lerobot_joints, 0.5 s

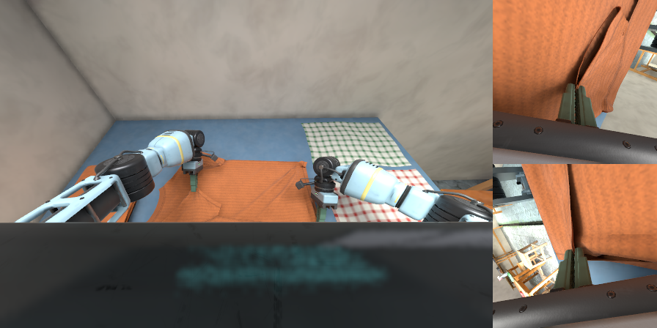R joints 52 43 -73 85 -90 105 -46, 287 -272 832, -68 4 -73, 73 -2 -68, 3. L joints 69 10 -85 29 89 -107 -72, 430 220 830, -67 3 -74, -74 1 67, 3. Torso joints 521. Base. Head 0 52. Camera 80 0 1439, 62 0 -78, 0 -100 0
{"right_j1.pos": 52.5, "right_j2.pos": 42.8, "right_j3.pos": -73.1, "right_j4.pos": 85.4, "right_j5.pos": -90.4, "right_j6.pos": 104.6, "right_j7.pos": -46.2, "right_grip.pos": 3, "left_j1.pos": 69.1, "left_j2.pos": 10.3, "left_j3.pos": -85.1, "left_j4.pos": 28.8, "left_j5.pos": 88.9, "left_j6.pos": -107.4, "left_j7.pos": -71.7, "left_grip.pos": 3, "t1.pos": 521.3, "forward.pos": 0.0, "left.pos": 0.0, "turn_left.pos": 0.0, "pan.pos": -0.1, "tilt.pos": 51.7}

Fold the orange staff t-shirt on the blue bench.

{"right_j1.pos": 56.8, "right_j2.pos": 39.7, "right_j3.pos": -77.7, "right_j4.pos": 77.5, "right_j5.pos": -87.6, "right_j6.pos": 104.9, "right_j7.pos": -50.5, "right_grip.pos": 5, "left_j1.pos": 69.1, "left_j2.pos": 9.3, "left_j3.pos": -85.4, "left_j4.pos": 26.6, "left_j5.pos": 88.4, "left_j6.pos": -107.1, "left_j7.pos": -73.4, "left_grip.pos": 5, "t1.pos": 521.2, "forward.pos": 0.1, "left.pos": 0.0, "turn_left.pos": 0.0, "pan.pos": -0.2, "tilt.pos": 51.6}
